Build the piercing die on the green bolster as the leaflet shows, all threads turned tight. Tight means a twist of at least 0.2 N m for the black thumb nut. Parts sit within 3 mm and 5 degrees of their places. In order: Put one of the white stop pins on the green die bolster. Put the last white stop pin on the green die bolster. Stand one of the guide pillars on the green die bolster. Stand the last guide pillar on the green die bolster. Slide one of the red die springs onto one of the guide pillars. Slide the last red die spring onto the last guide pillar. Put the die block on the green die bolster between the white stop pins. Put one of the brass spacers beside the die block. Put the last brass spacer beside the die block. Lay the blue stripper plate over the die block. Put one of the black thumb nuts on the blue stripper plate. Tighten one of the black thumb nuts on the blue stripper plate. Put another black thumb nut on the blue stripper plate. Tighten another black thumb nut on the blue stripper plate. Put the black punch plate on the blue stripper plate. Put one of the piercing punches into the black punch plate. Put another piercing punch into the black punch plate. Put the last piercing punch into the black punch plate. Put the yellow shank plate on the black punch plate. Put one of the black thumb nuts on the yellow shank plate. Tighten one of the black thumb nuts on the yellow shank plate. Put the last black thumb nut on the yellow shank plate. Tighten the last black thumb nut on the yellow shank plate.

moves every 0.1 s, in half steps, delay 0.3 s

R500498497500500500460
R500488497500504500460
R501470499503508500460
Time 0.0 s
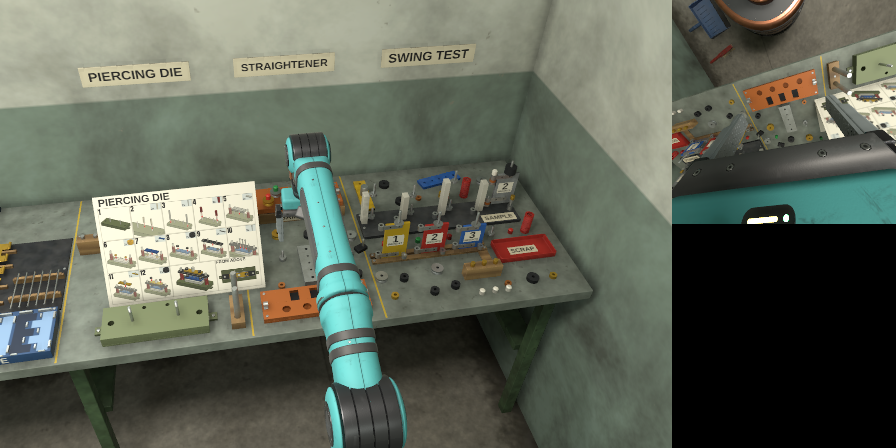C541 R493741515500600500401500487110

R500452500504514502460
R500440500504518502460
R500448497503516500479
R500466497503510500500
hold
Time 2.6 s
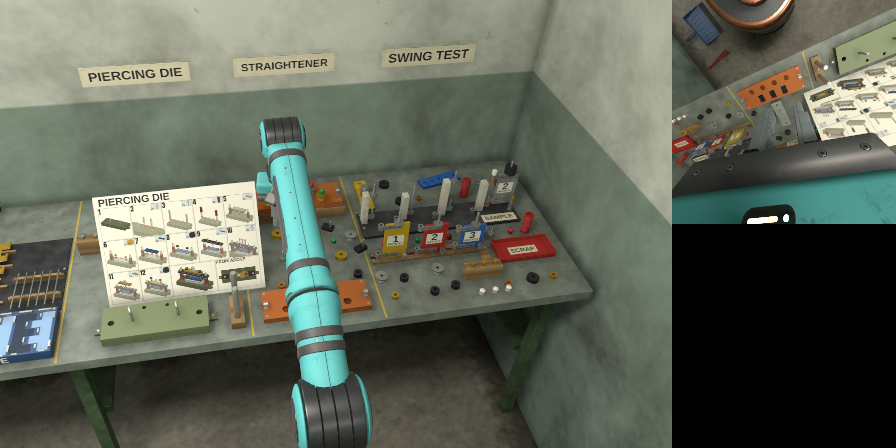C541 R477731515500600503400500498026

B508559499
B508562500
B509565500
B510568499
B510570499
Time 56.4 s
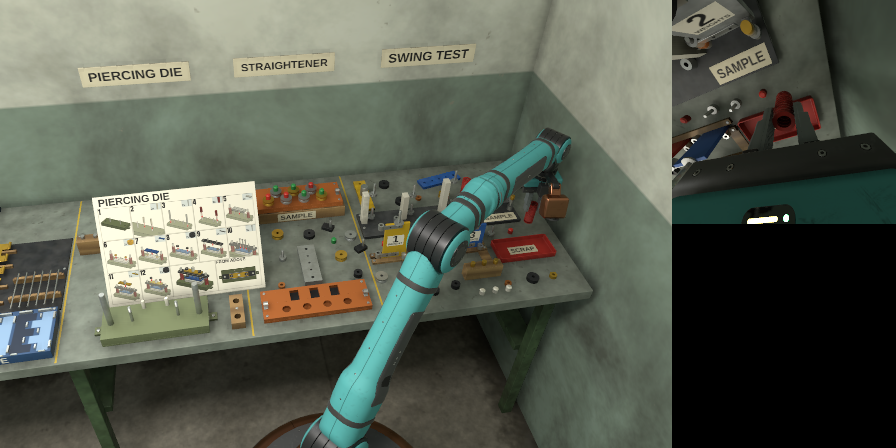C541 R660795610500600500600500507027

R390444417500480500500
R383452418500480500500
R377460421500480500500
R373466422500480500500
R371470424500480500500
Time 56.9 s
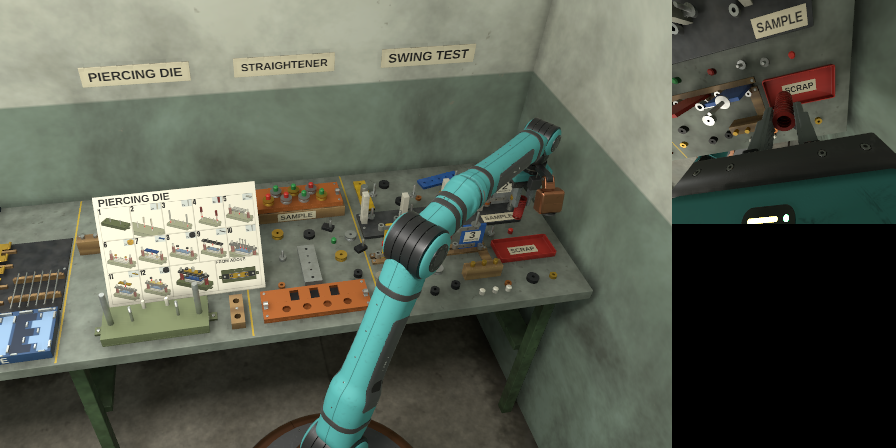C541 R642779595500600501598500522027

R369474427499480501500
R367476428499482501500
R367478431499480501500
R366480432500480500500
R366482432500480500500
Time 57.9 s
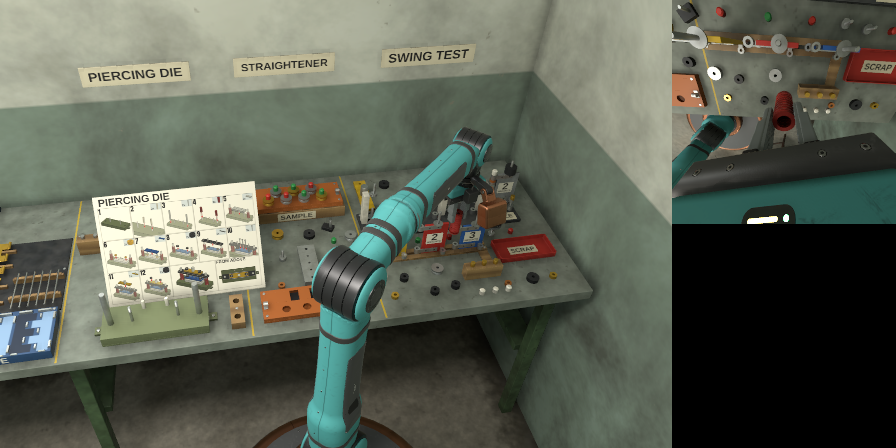C541 R589770566501600500588499548027

R363488441500480503500
R361490442501480501500
R361490442501480501500
R360492443500480500500
R360492443499480501500
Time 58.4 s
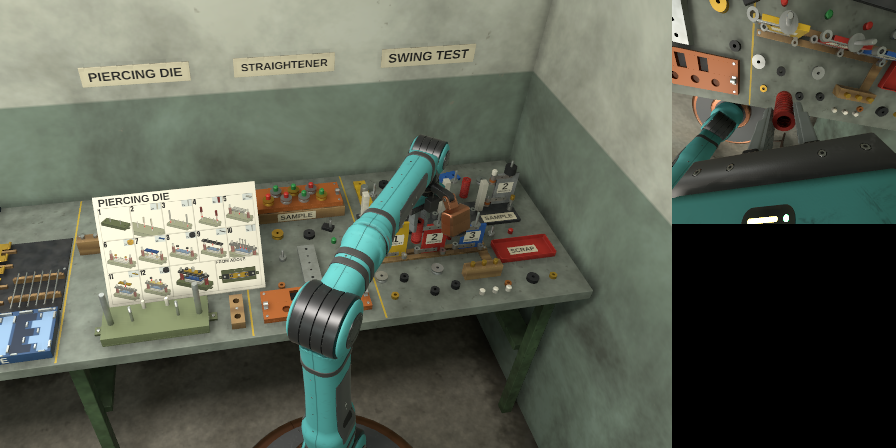C541 R562768555501600500580499559027

R361492445499480501500
R360492446500480503500
R361494448500480503500
R360494449500480503500
R360494449500480503500
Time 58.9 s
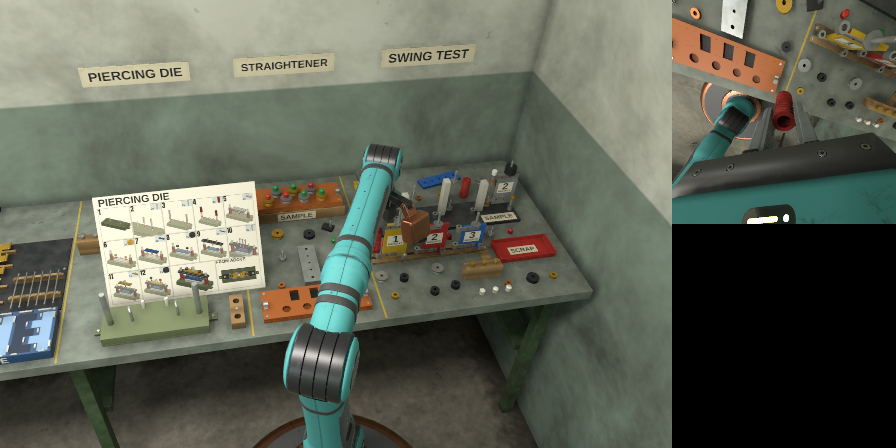C541 R533767544501600500571499570027

R358494450500480503500
R361494450501480501500
R362496452499480501500
R364496453499482501500
R362496455499482501500
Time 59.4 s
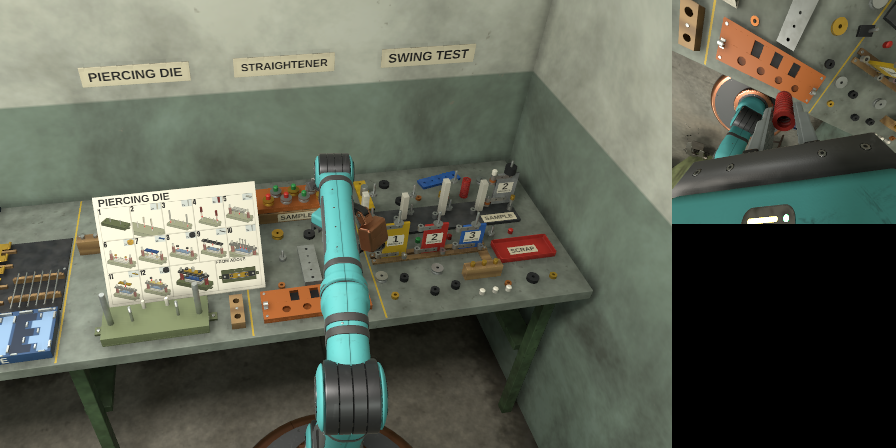C541 R505767534501600500561499579027

R361498456500480503500
R358498456500480503500
R357498457500480503500
R354498457499480501500
R352498459499480501500
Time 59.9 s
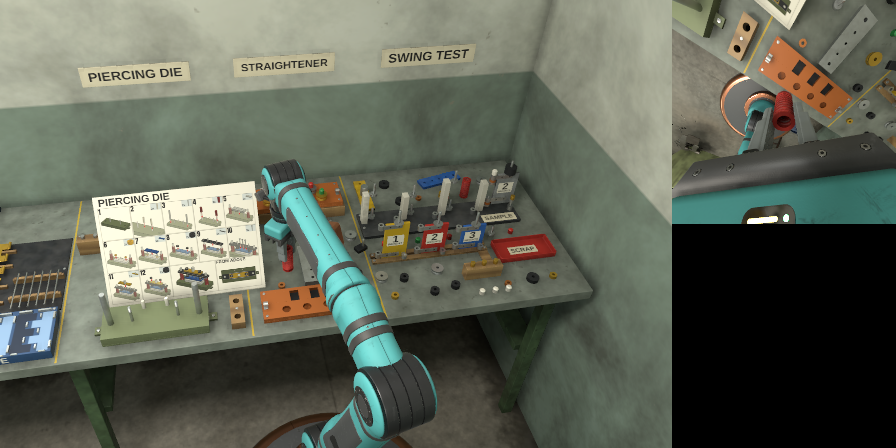C541 R477767525501600501550499587027

R352498462499480501500
R352498462500480503500
R352500462500480503500
R351500463499480501500
R351500466499480501500
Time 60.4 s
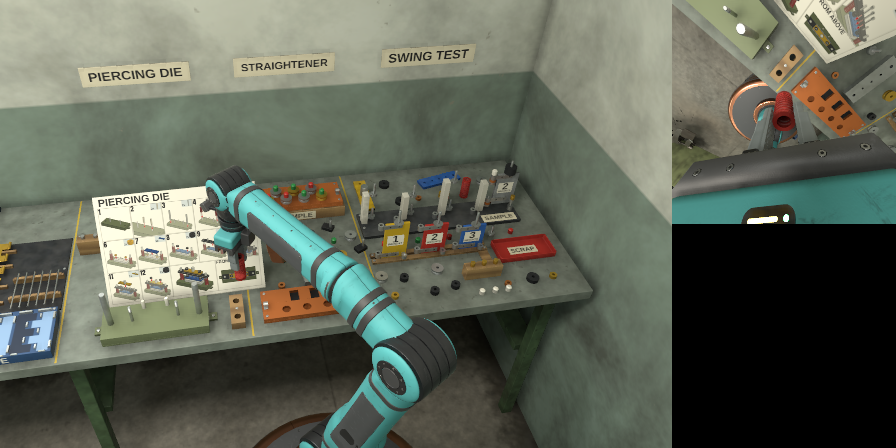C541 R448767517501600501537499593027

R349502467499480501500
R349502470499480501500
R349504473499480501500
R349504476499480501500
R349506479499480501500
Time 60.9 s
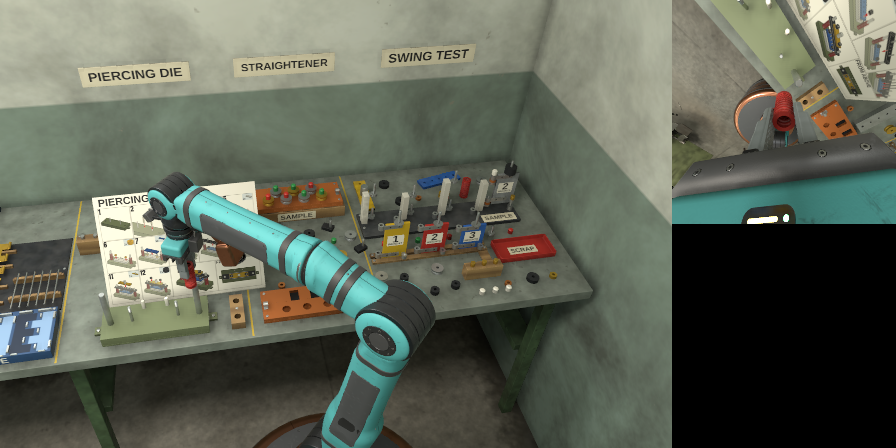C541 R419768510501600501524499597027

R349506484500480503500
R349510493500480503500
R351514501500480503500
R371524513500482500500
R399532522500484500500
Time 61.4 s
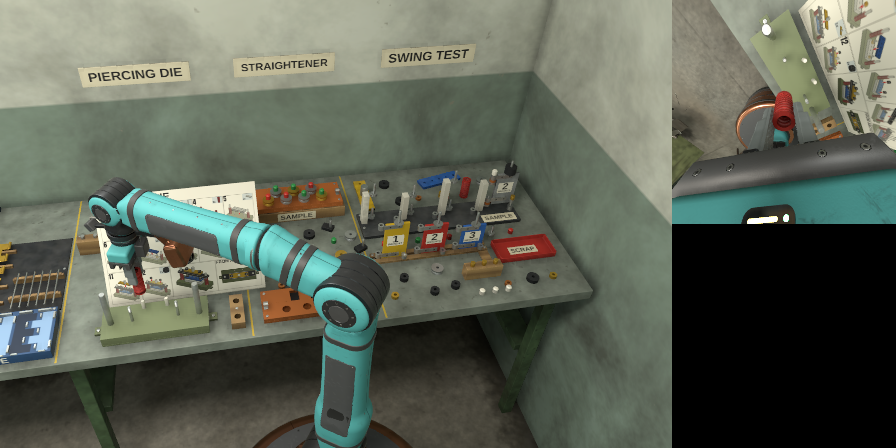C541 R388769506501600500510500599027

R436528520
R469516514
R489504505
hold
hold
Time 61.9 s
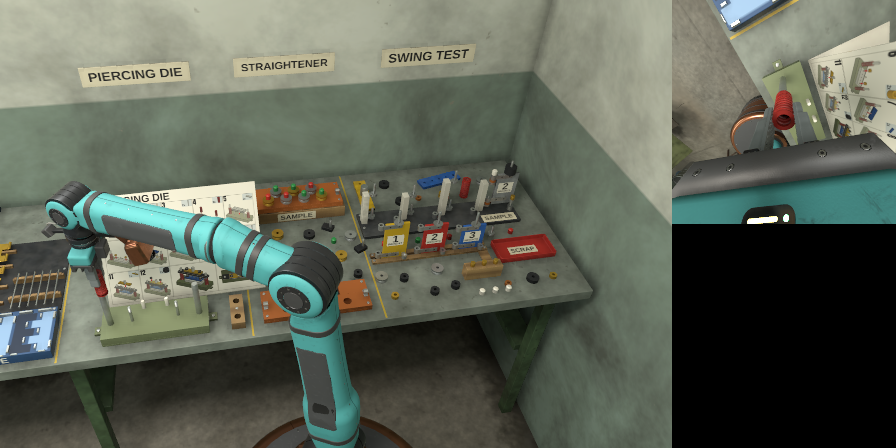C541 R366775509501600500499500600026

hold
hold
hold
R504496499
R507496499
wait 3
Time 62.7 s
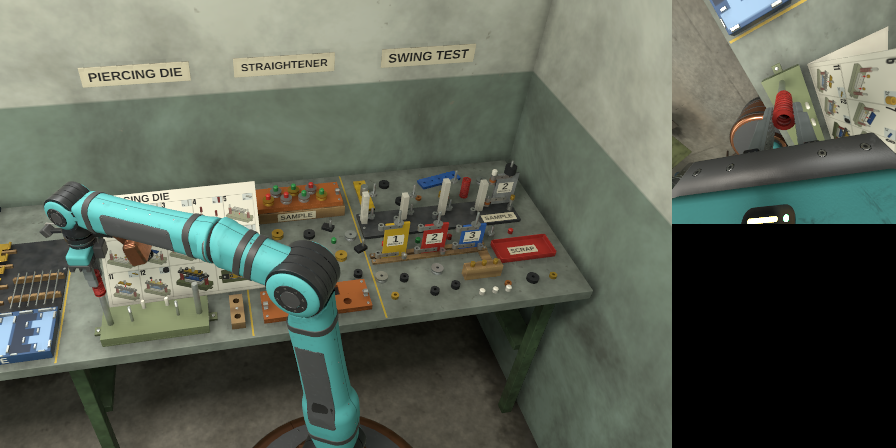C541 R366775509501600500499500600026

R501494499500498503500
R501490499
hold
hold
hold
hold
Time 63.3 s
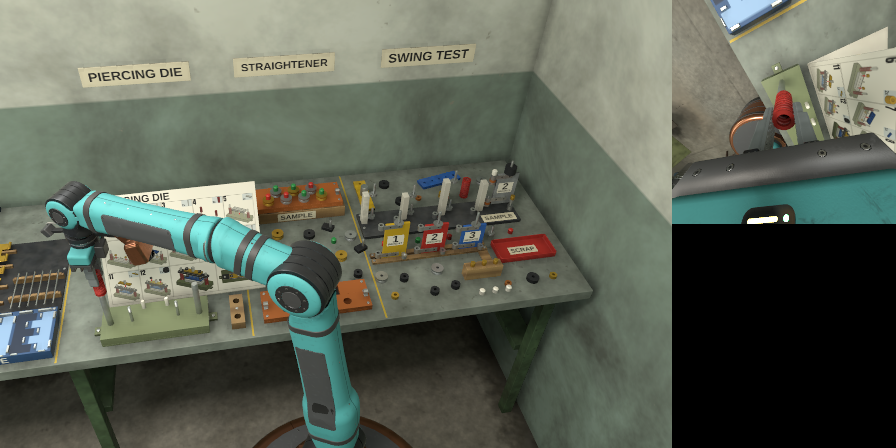C541 R366775510500600500498500600026

R503498494
R506498492
R506500489
R506504492
R504508493
R503510497
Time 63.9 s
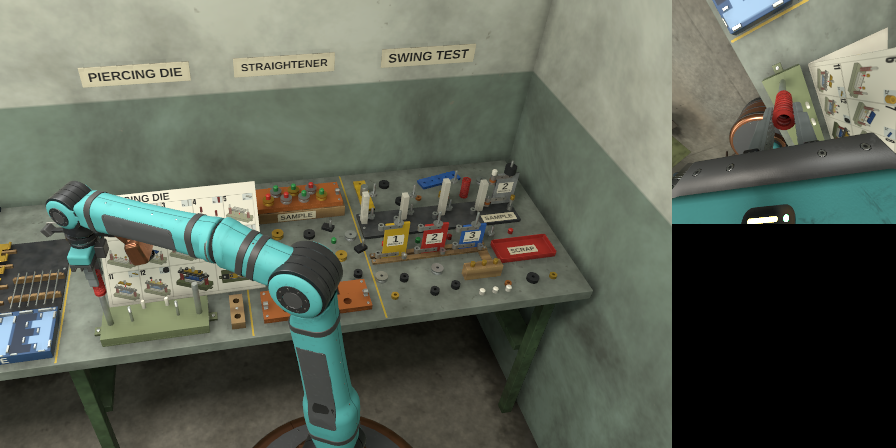C541 R366774509500600500498500600026

R503510497
R501508499
hold
hold
R504498499
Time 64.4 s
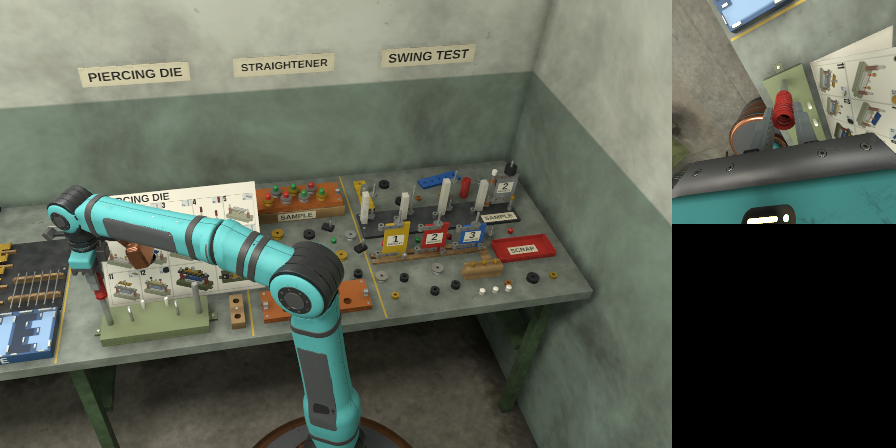C541 R367777508500600500498500600026

hold
hold
R501540499
R501584499
R501620499
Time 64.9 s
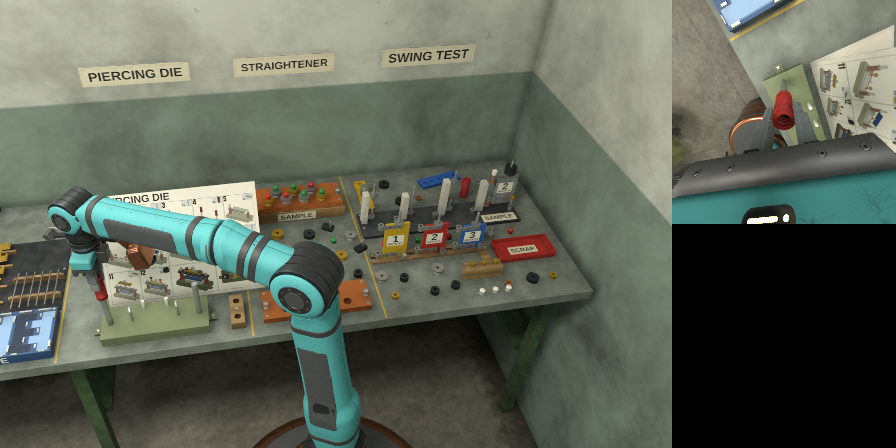C541 R367777508500600500498500600026

R501624499
R503598497
R503566497
R503536497
R503518497
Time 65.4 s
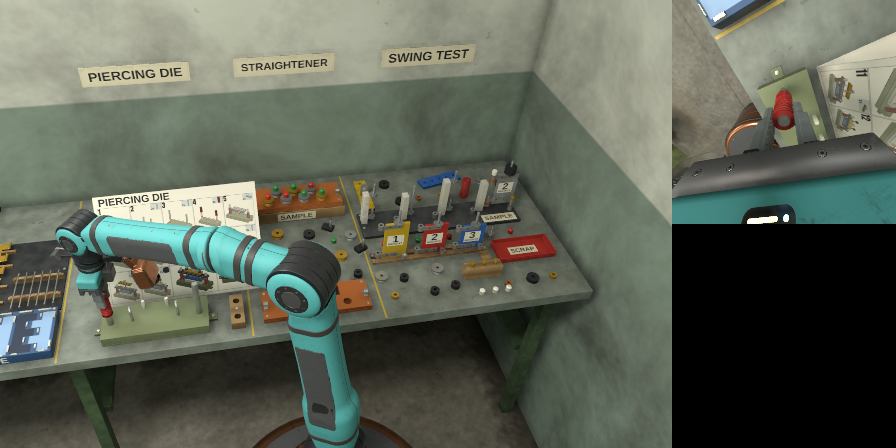C541 R366796508500600500498500600026

hold
R501500499
hold
hold
R501496499
hold
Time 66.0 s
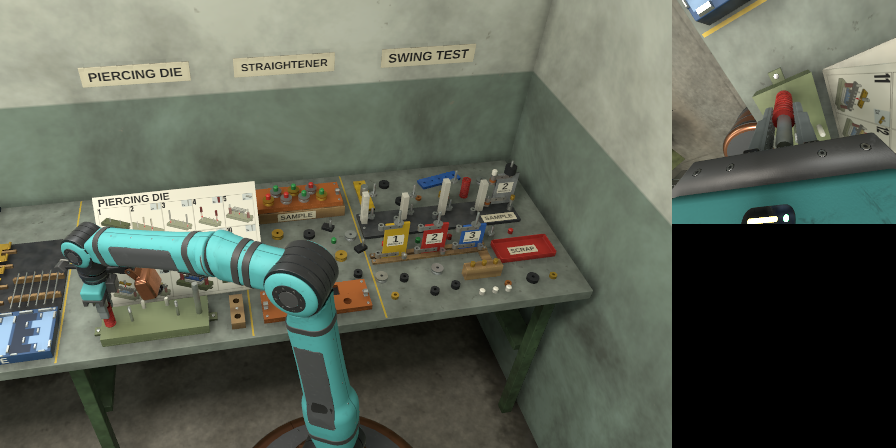C541 R367803508499600500498500600026

hold
hold
R501498499501500501513
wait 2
R503496497500500500500
R503486497
R503462500
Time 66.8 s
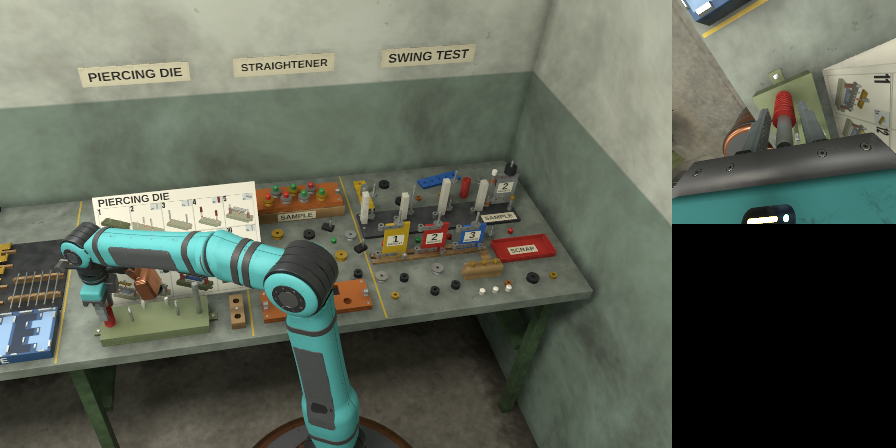C541 R366803508499600500498500600038

R503436500
R503414500
R511406503500498500500
R532408516500494500500
R559420532500492500500
R590438550500488500500
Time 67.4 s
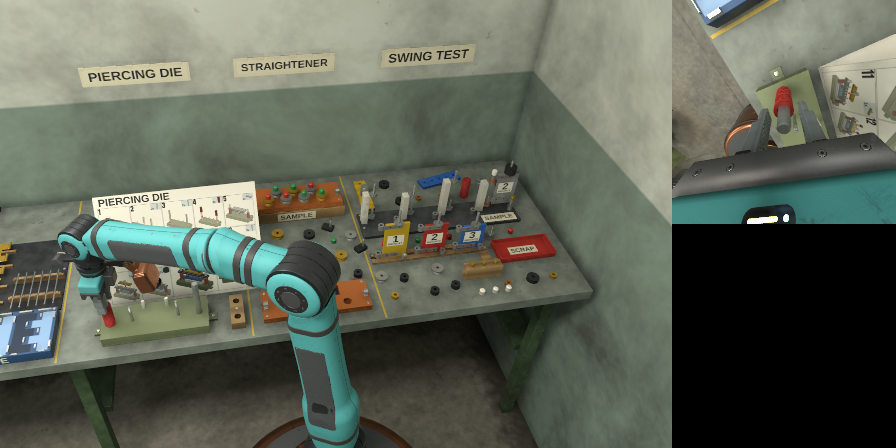C541 R367795508499600500498500600038

R609456562500486500500
R622470569500484500500
R626474570500484500500
R627478572500484500500
R627480572501484499500
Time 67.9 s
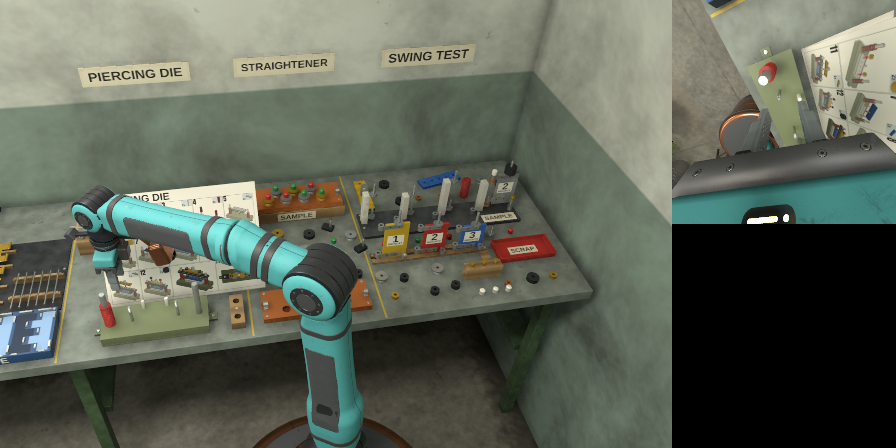C541 R379780515499600500492500600038

R627482572501484499500
R627484572501484499500
R629482573501484499500
R629484573501484499500
R629484573501484499500
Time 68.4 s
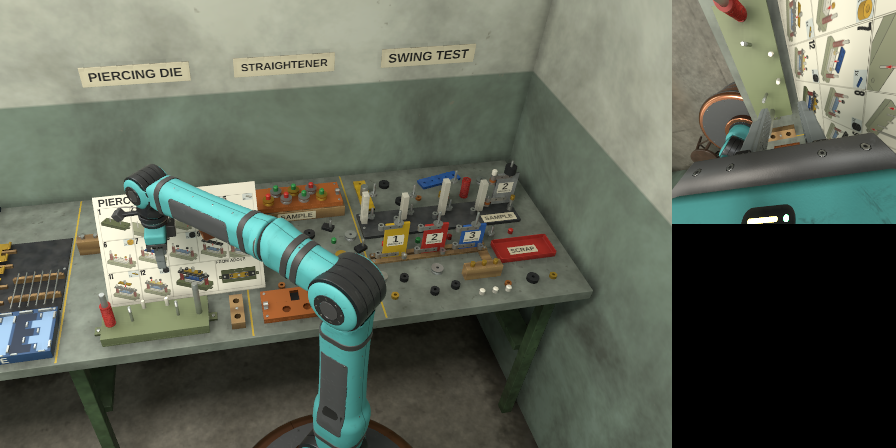C541 R404776530499600499480501598038

R629486573501484499500
R629486573501484499500
R629486573501484499505
R629486573501484499500
R629488573501484499500
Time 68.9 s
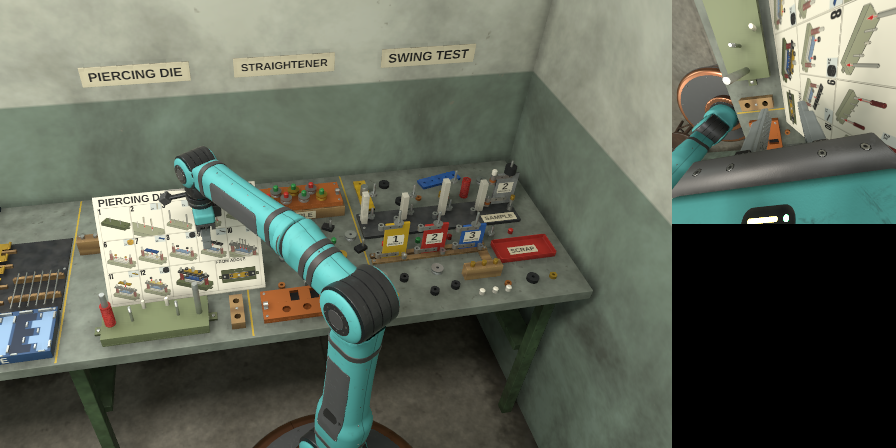C541 R429773545499600499469501595038

R629490573501484499500
R629490573501484499500
R629490576501484499500
R629490576503484497500
R629490576503484497500
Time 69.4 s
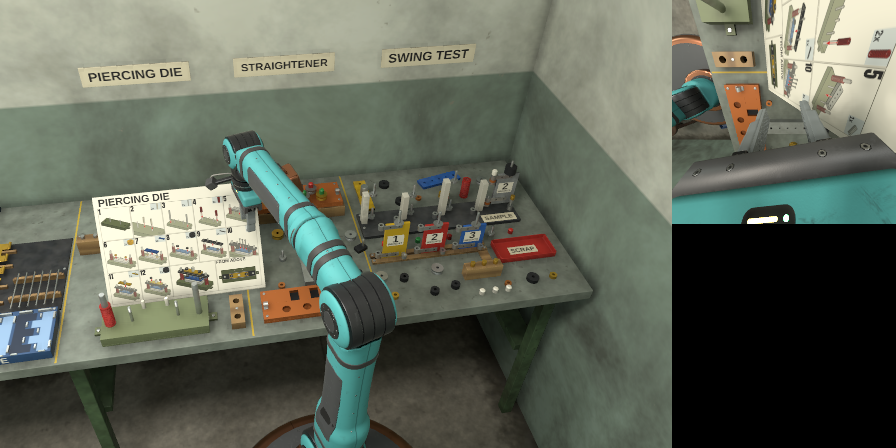C541 R455771560499600499458500591043

R629490573501484499500
R629490573501484499500
R629492573501484499500
R627492575501484499500
R629494576501484499500
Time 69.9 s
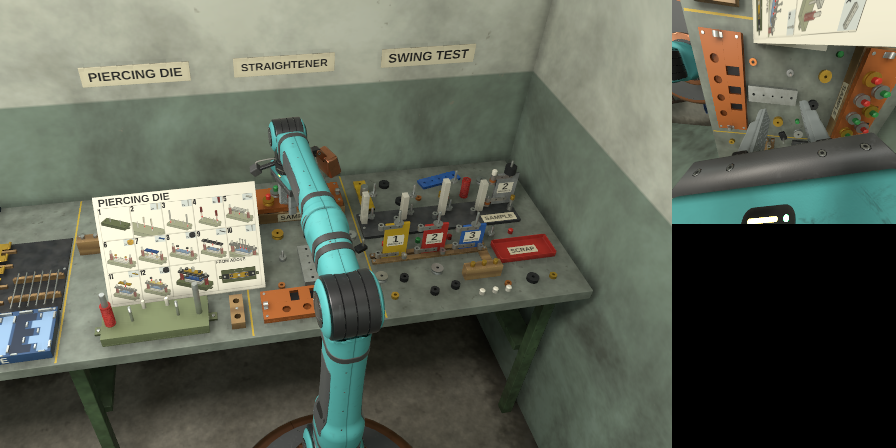C541 R480769575499600499448500586043

R629494576501484499500
R630496575501482499500
R629496573501482499500
R629498573501484499500
R627498575501484499500
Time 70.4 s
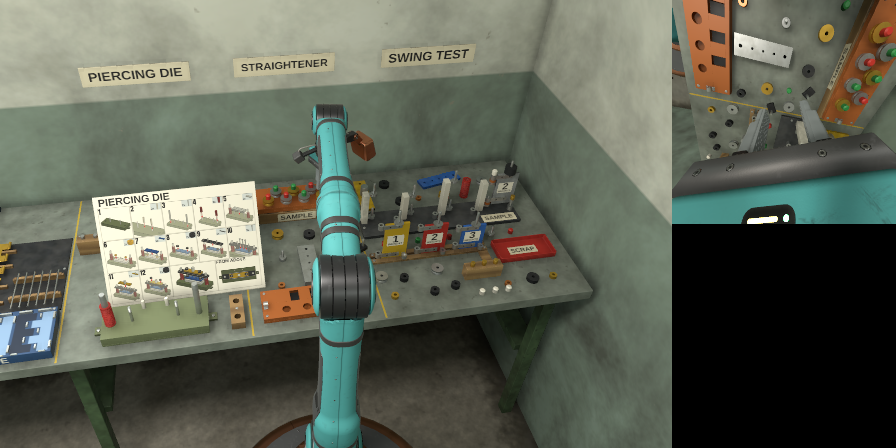C541 R506768590498600499439500579043

R627498575501484499500
R627498575501484499500
R627500575500484497500
R627500575500484497500
R626502573501484499500
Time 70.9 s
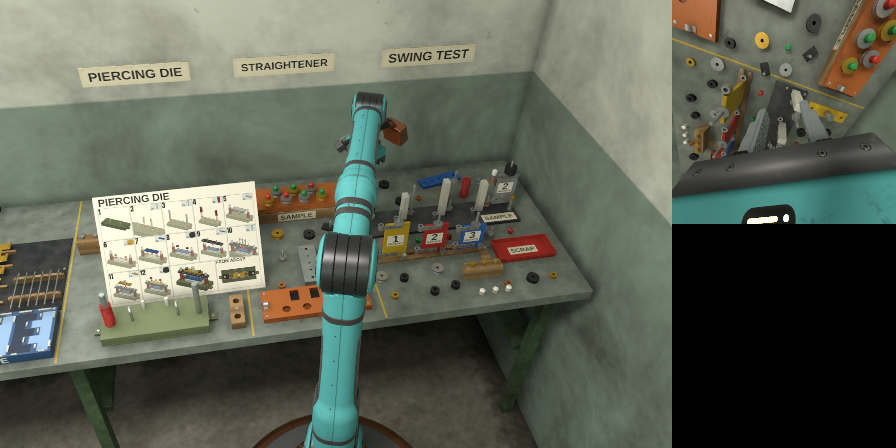C541 R532767605498600500430499571043

R626502573501484499500
R624504572501484499500
R624506572501484499500
R624510572500484500500
R623512570500484500500
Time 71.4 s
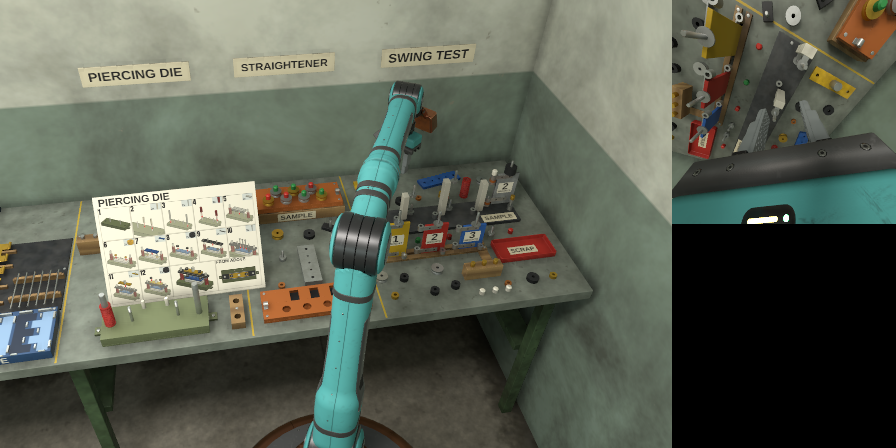C541 R558767621499600500422499563043

R623514570500484500500
R623518570501484499500
R622522572501484499500
R622530569501484499500
R617540567501484499500
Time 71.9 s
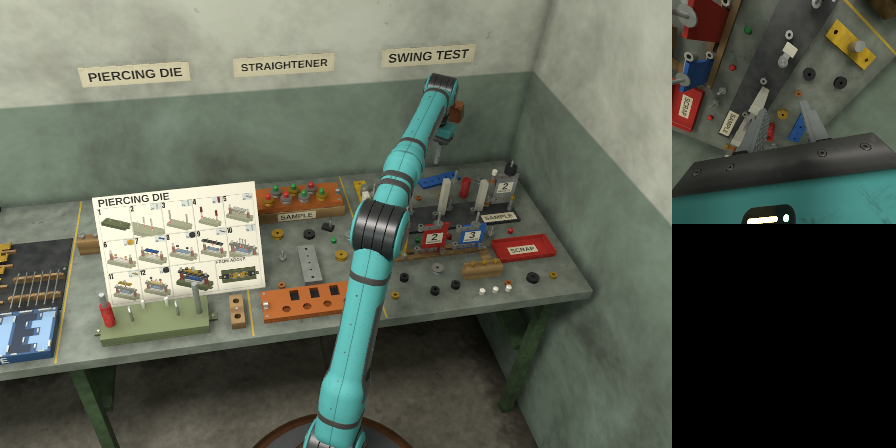C541 R583770636499600499415499553043

R612554565501484499500
R601572559500482500500
R582594548500482500500
R560606534500484500500
R535604519501486499500
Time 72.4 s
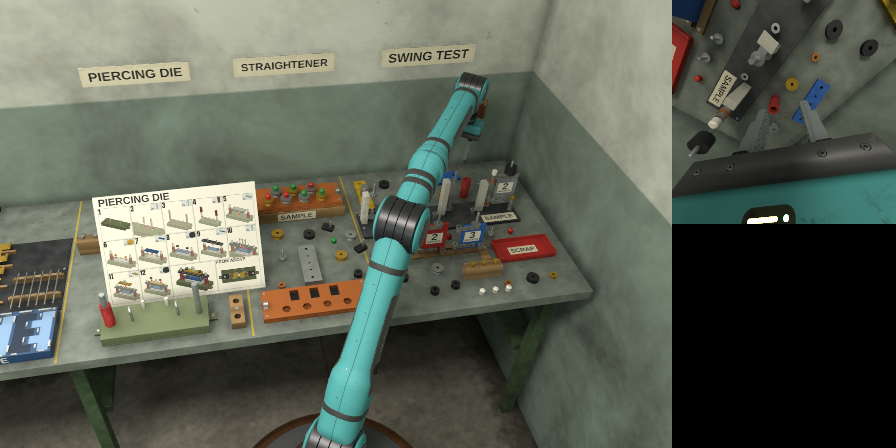C541 R608777650499600500410499543043

R517586506501490499500
R504552502
hold
hold
hold
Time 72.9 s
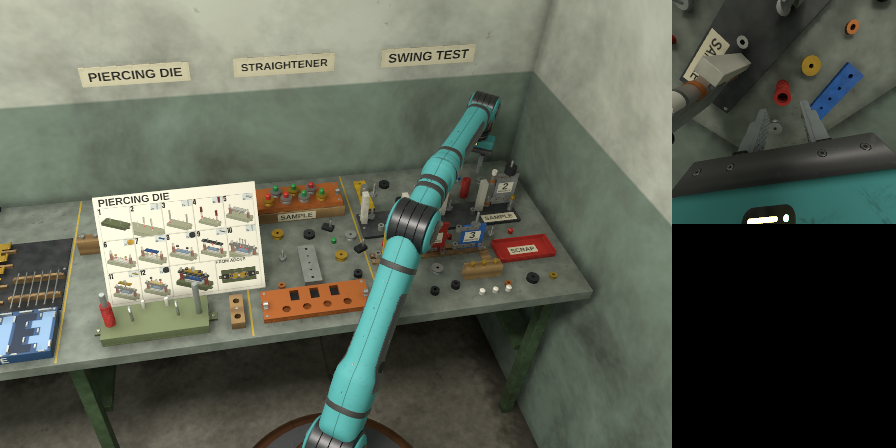C541 R620797657499600500406499533043

hold
hold
hold
R494496497
hold
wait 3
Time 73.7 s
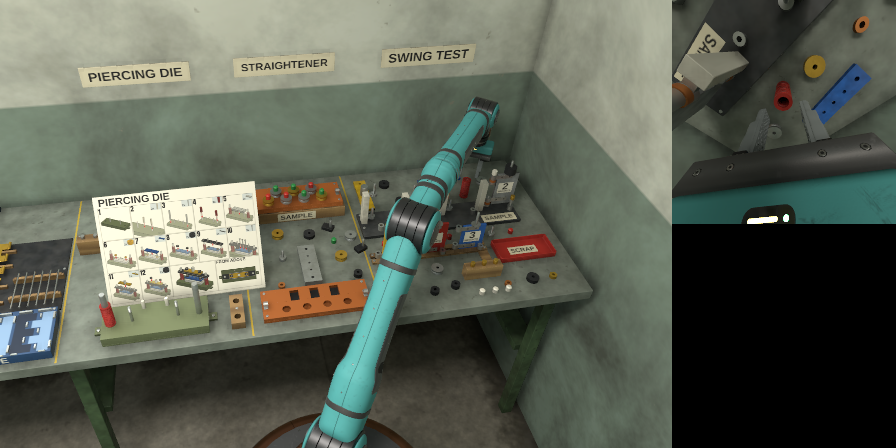C541 R620800657499600500405499532043

R497514491499500499500
R497534489
R497550489
R499552493
R499538496
R499520496
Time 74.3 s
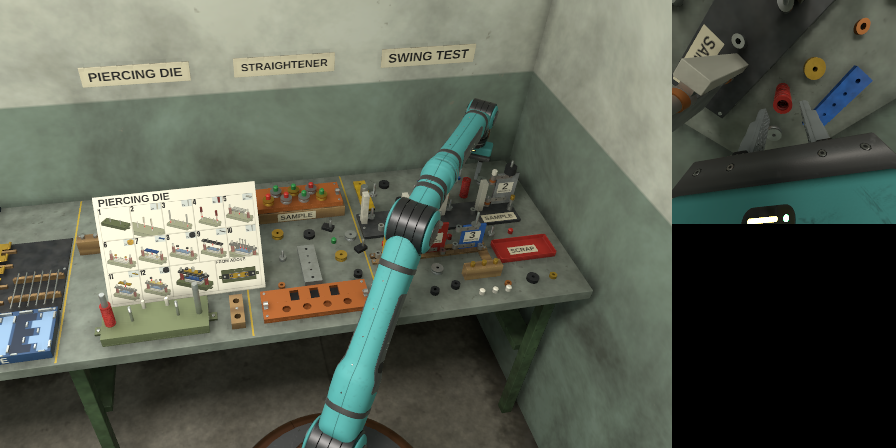C541 R620802657499600500405500532043

R497506497
hold
R499498499
R499498499501500499460
R499498499501500499460
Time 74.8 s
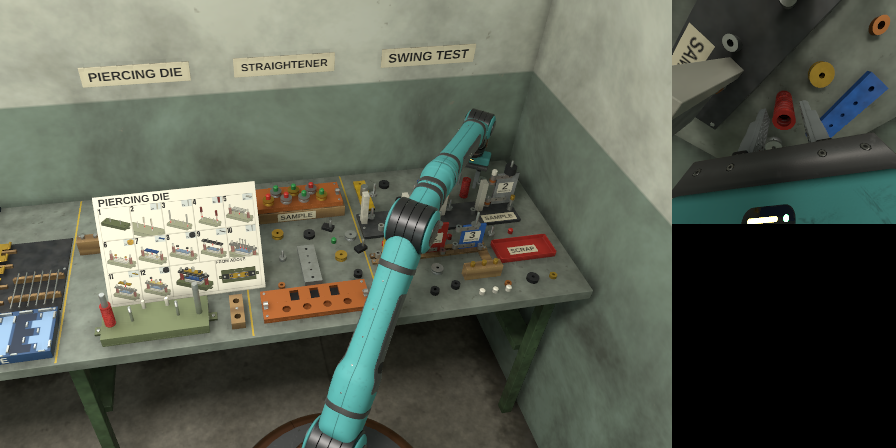C541 R620810656500600499405500532043

R499496499500500500460
hold
hold
hold
R497464497
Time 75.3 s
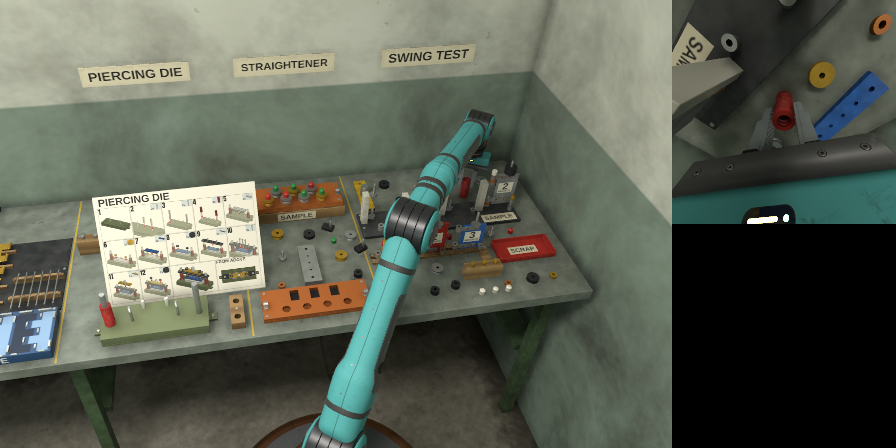C541 R620810656500600500405500532027

R497432497
R494392494
R490372493
R479362484
R465362475
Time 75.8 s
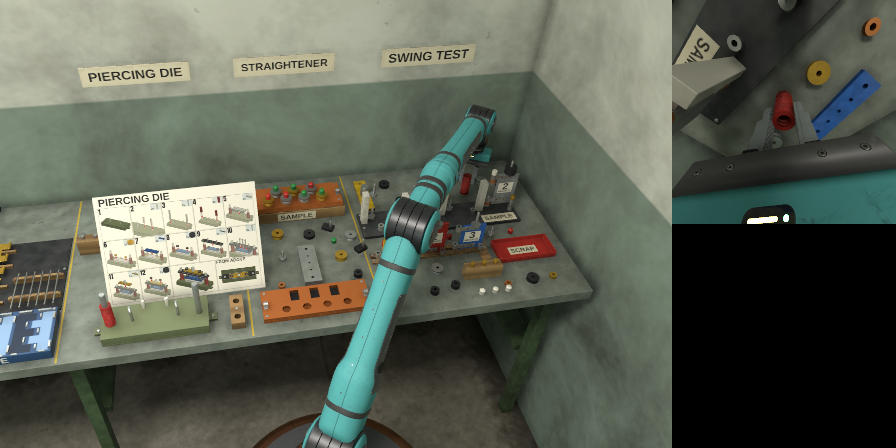C541 R620805656500600499405500532027

R446372461
R428384448
R411402436
R401420429
R393436423
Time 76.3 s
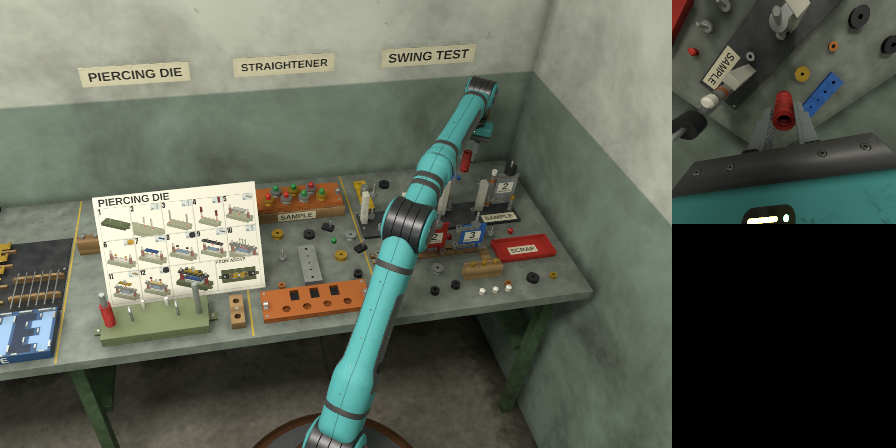C541 R614779652500600500405500532027

R387448420
R384458417
R381464417
R382470414
R380474416500500500500
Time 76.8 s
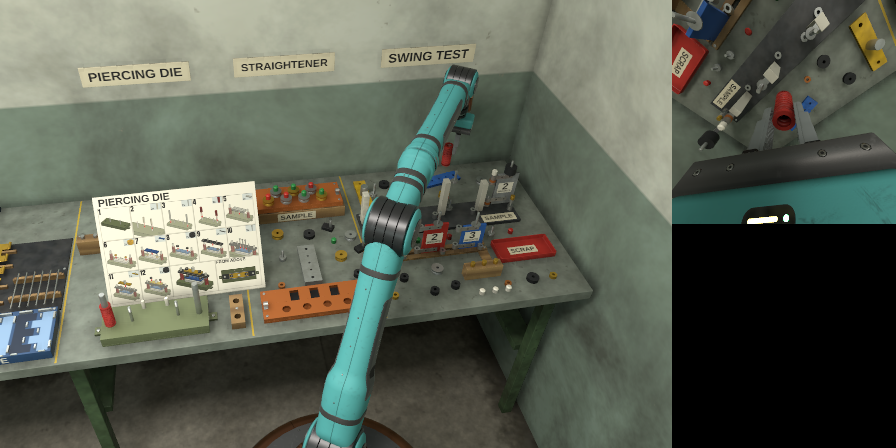C541 R593764638500600499405500532027

R382480414
R380484416
R380486413
R380488413
R379490414
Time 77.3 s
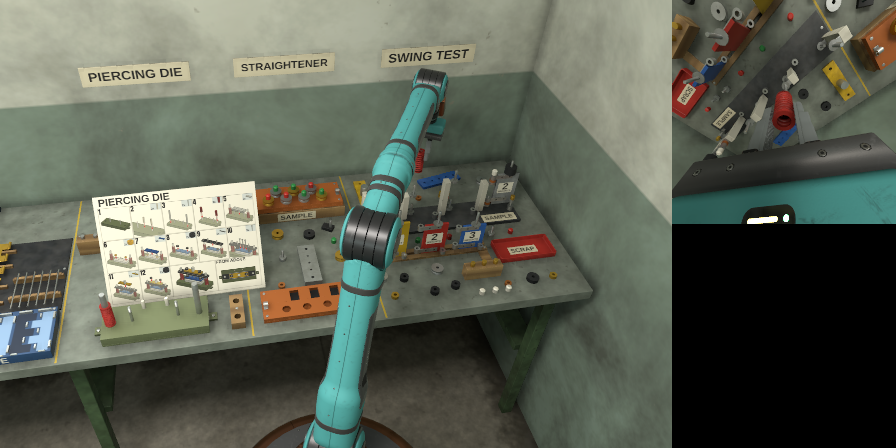C541 R569760621500600500405500532027

R379492414
R379494414
R380494413
R380496413
R382498414
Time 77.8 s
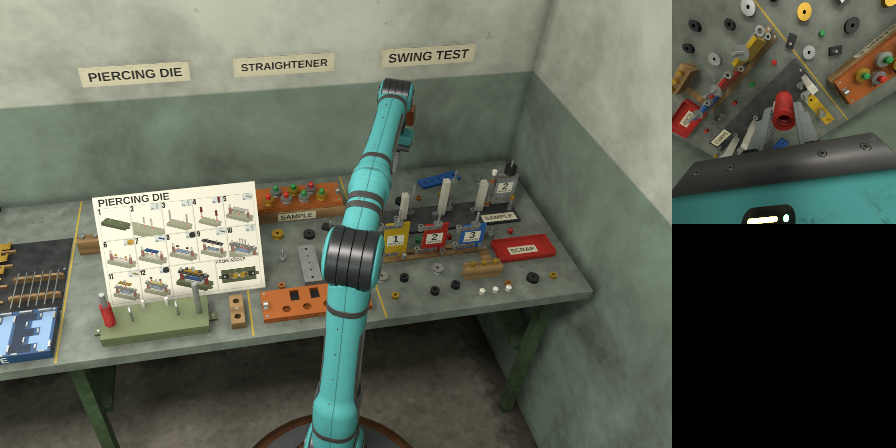C541 R545758604500600500405500532027

R380500416
R380500416
R382500414
R382502414
R382502414
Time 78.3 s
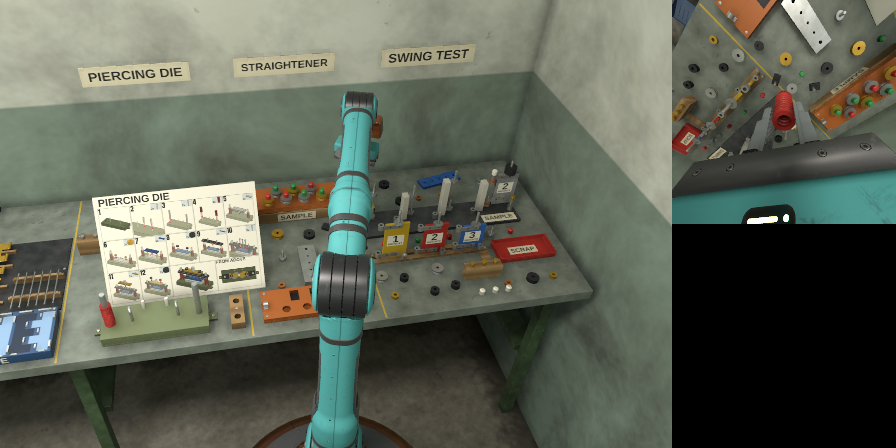C541 R520759587500600500405501532027

R380504416
R380504416
R382504414
R382506414
R382508414
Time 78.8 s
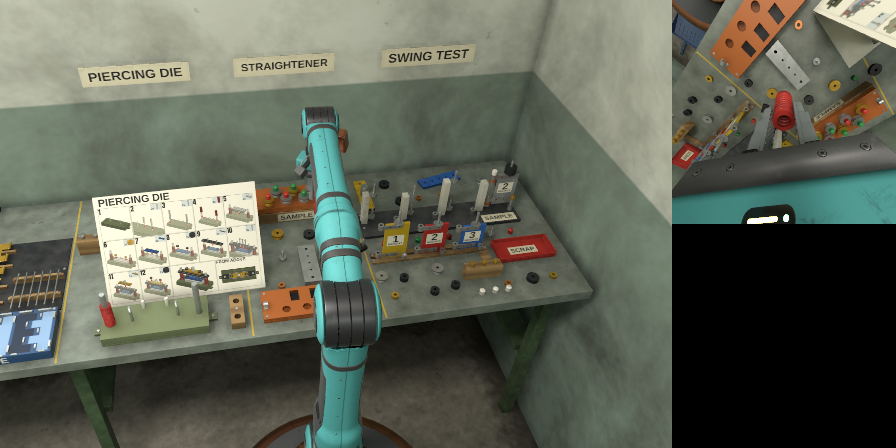C541 R496760570501600500405501532027

R380508416
R380508416
R380508416
R382508414
R382512414
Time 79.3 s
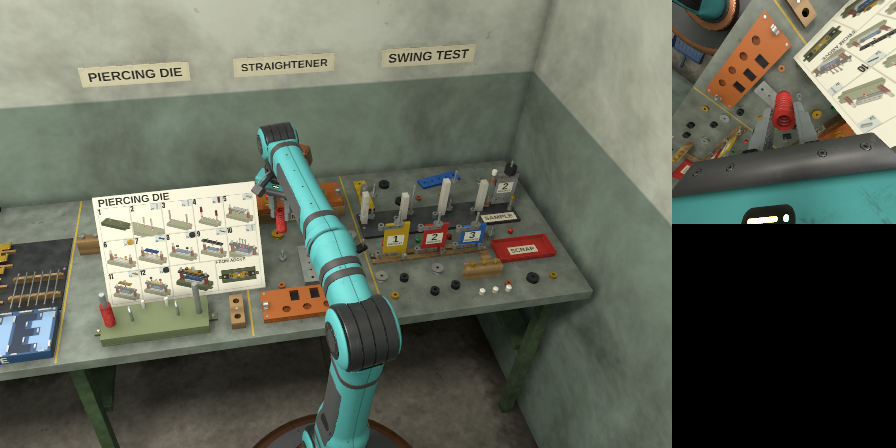C541 R472762553501600500405501532027

R380512416
R381514417
R381516417
R381520417
R386526418
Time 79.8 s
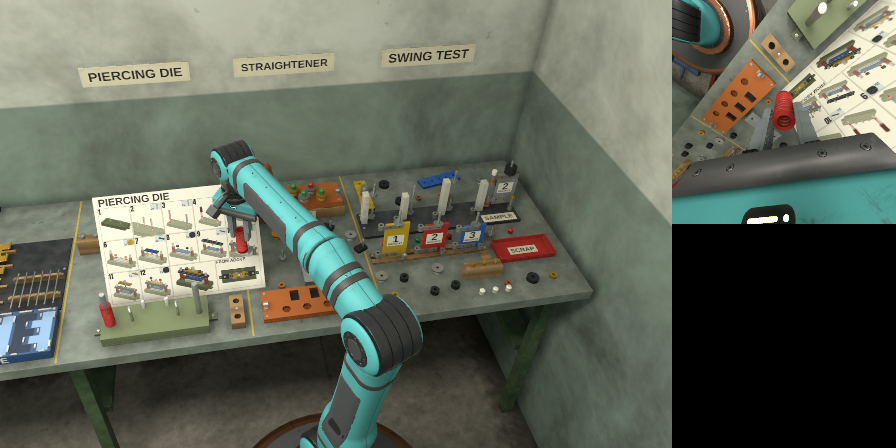C541 R448764537501600500405501532027

R402536430
R426540446
R455532468
hold
hold
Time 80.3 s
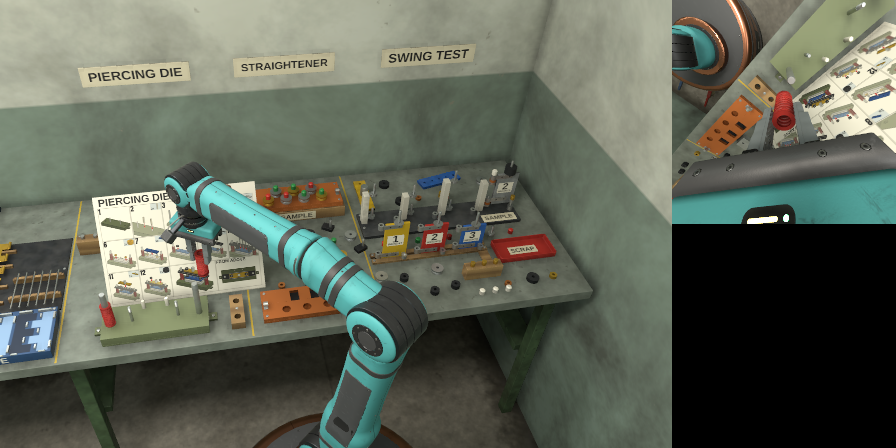C541 R426770521501600500405501532027

hold
R500498497
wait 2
R500498500
R501502501
R501506501
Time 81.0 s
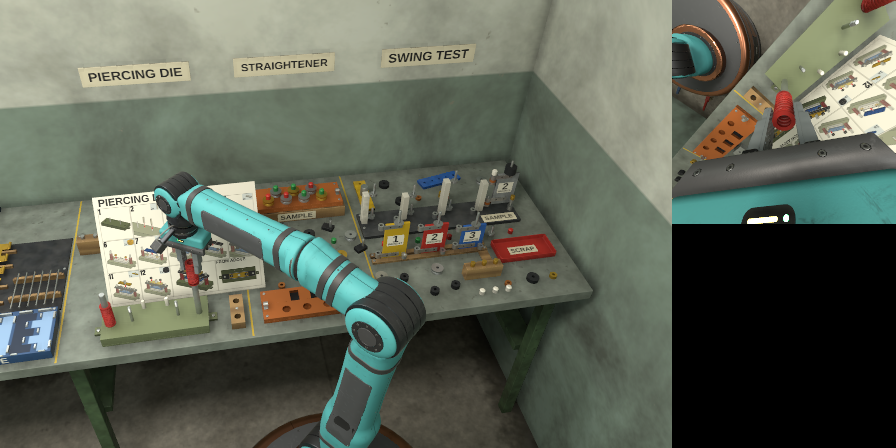C541 R421773518500600499405500532027

R503510500
R501512499
R501512499
R501512499
R501508499
hold
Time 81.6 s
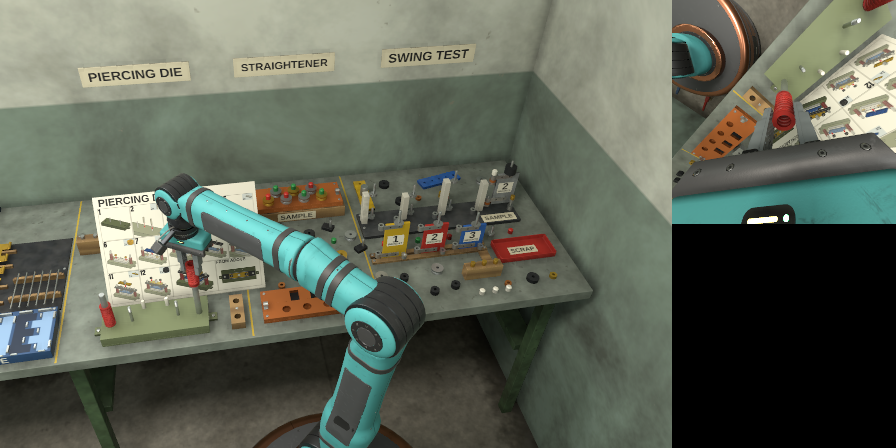C541 R421775519500600499405500532027

hold
hold
hold
hold
R503498497
R506500497
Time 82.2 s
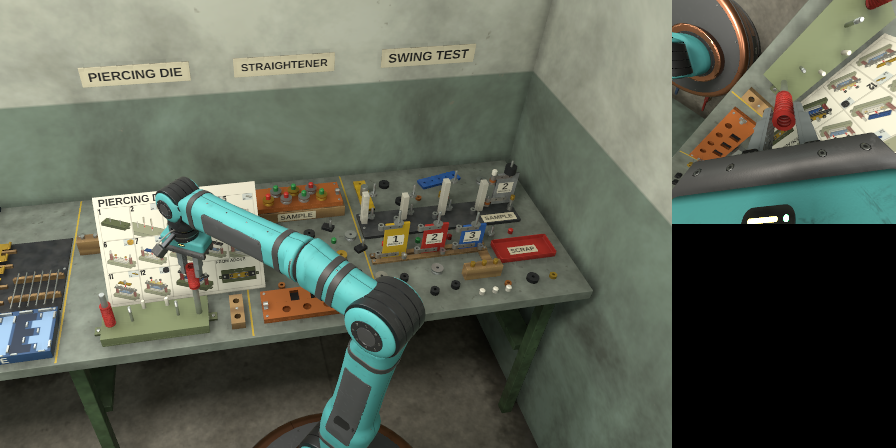C541 R421777519500600499405500532027

hold
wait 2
R501540499
R501584499
R501620499
R501626499
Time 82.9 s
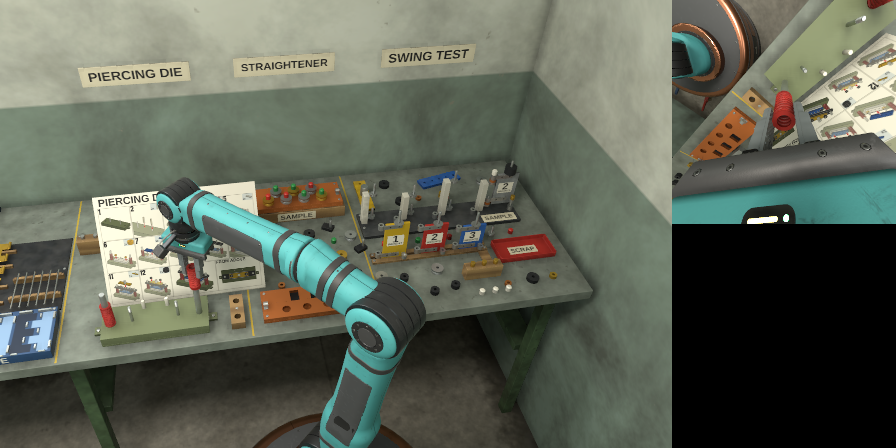C541 R422778519500600499405500532027

R503600497
R503566497
R503536497
R503518497
hold
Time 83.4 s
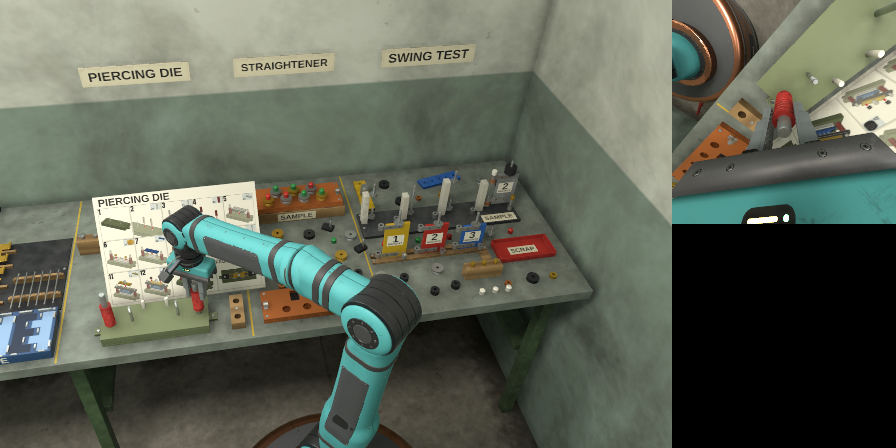C541 R422800519500600499405500532027

R501502499
hold
hold
R501498499
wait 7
R501498499500500500512
hold
hold
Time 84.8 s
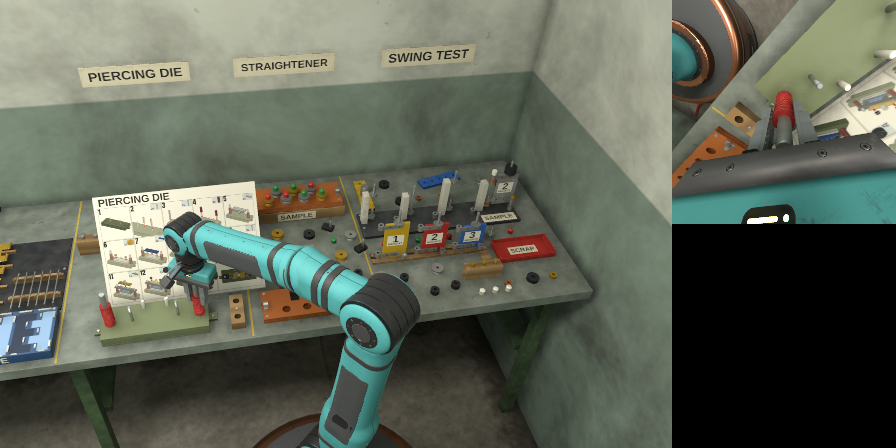C541 R422803519500600500405500532027

hold
R501492499
R501470499
R501444499
R503420497
R504408499
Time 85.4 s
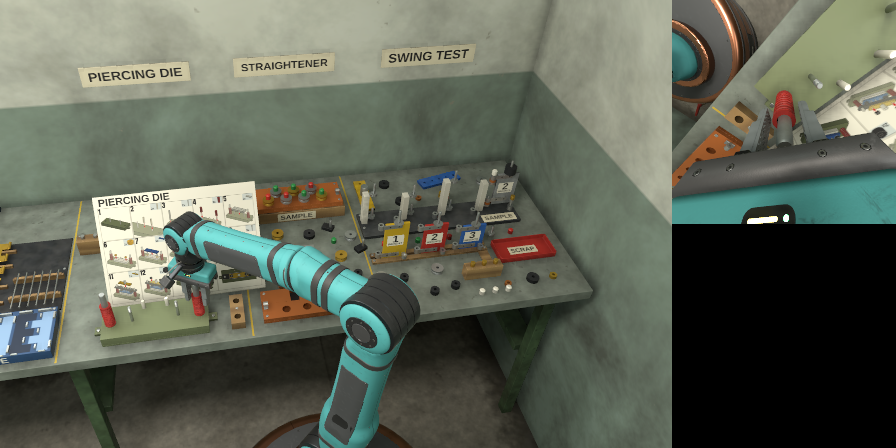C541 R422802519500600499405500532039

R515398507501496499500
R531396520504492499500
R557404539504486499500
R581420555507482499527
R600444567507480499500
